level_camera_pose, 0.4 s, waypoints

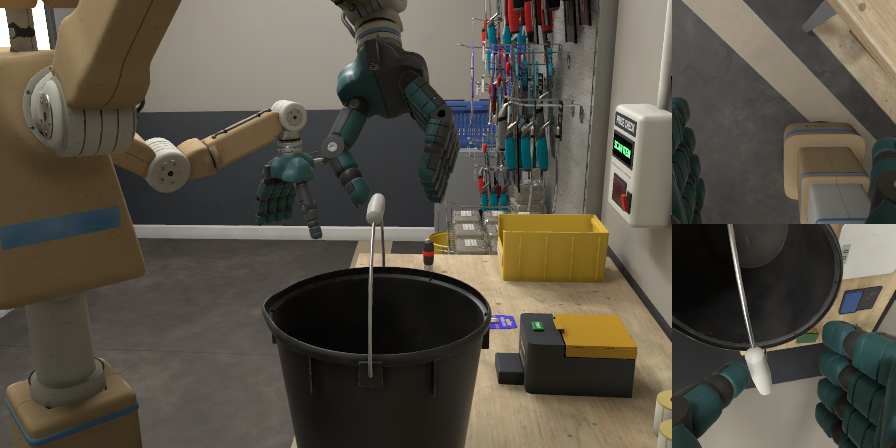R 67 195 830, 6 84 -55, 97 -18 -17, 64, tips 0 -46 180, 43 44 183, 14 44 183, -14 44 183, -43 44 183. L -123 490 1667, 0 100 0, 61 0 -79, 156, tips 0 97 180, 43 -93 183, 14 -93 183, -14 -93 183, -43 -93 183. Camera 1514, -1 29 96, 100 3 0
R517549458506584445597482483064t500500500i500500500m500500500r500500500l500500500 L469623667500600500561500421156t500500500i500500500m500500500r500500500l500500500

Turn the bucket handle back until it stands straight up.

R514543462506583445597482483114t500472500i500527500m500527500r500527500l500527500 L469622667500600500561500421156
